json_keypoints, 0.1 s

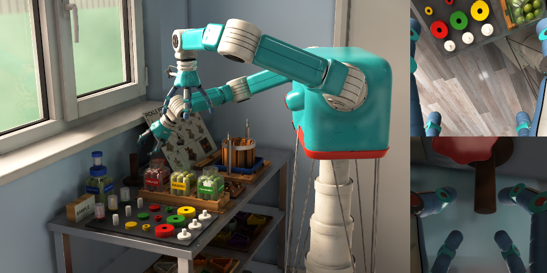R 670 -244 145, 62 -13 -77, 66 61 44, 56, tips 0 -36 123, 33 0 123, 0 33 123, -33 0 123. L 479 104 369, 0 0 -100, 0 -100 0, 126, tips 0 73 123, 73 0 123, 0 -73 123, -73 0 123. Base. Camera 346 1711 732, 5 -96 -27, -100 -5 -1
{"right": {"points": [594.9, -229.1, 237.2, 644.5, -267.3, 128.1, 694.8, -221.2, 161.0], "thumb": [0.0, -35.6, 122.9], "index": [33.4, 0.0, 122.9], "middle": [0.0, 33.5, 122.9], "ring": [-33.4, 0.0, 122.8]}, "left": {"points": [479.3, 104.3, 489.3, 479.2, 31.3, 369.3, 479.2, 177.4, 369.3], "thumb": [0.0, 72.7, 123.1], "index": [72.8, 0.0, 123.1], "middle": [0.0, -72.8, 123.1], "ring": [-72.8, 0.0, 123.1]}, "base": [0.0, 0.0, 0.000]}

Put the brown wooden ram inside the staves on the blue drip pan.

{"right": {"points": [607.7, -225.4, 225.5, 662.1, -262.7, 118.0, 711.2, -213.9, 154.3], "thumb": [0.0, -36.0, 123.1], "index": [35.8, 0.0, 123.2], "middle": [0.0, 35.6, 123.2], "ring": [-35.7, 0.0, 123.2]}, "left": {"points": [478.9, 104.2, 489.5, 478.8, 31.2, 369.5, 478.8, 177.3, 369.5]}, "base": [0.0, 0.0, -0.001]}
